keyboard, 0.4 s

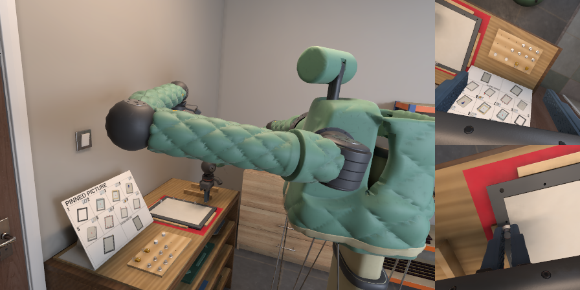R -19 720 1496, 0 100 0, -34 0 -94, 10. L -156 283 1115, 0 100 0, -15 0 -99, 110. Base. Camera 794, 2 25 97, 100 -6 0

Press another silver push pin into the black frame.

R> d1 f4 w1 x10
